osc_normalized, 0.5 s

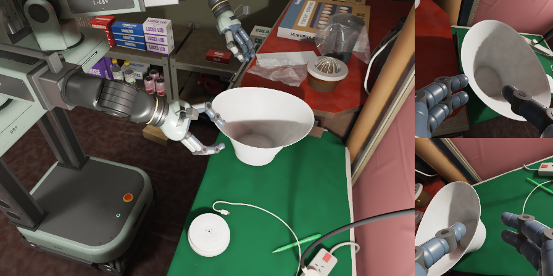R 677 -114 270, 73 38 -56, 10 -88 -46, 41, tips 0 -31 145, 12 28 146, -12 28 146. L 670 249 270, 61 -45 -65, -30 -89 34, 39, tips 0 30 145, 12 -26 146, -12 -26 146. Camera 793 -595 769, -20 67 -72, 96 28 0

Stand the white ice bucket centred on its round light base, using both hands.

[0.064, 0.218, -0.274, 0.135, 0.193, -0.012, 0.28, 0.000, 0.000, 0.000, 0.000, 0.000, 0.000, 0.000, 0.000, 0.000, 0.097, 0.075, -0.274, -0.297, 0.172, 0.326, 0.28, 0.000, 0.053, 0.016, 0.000, -0.051, 0.010, 0.000, -0.051, 0.010]
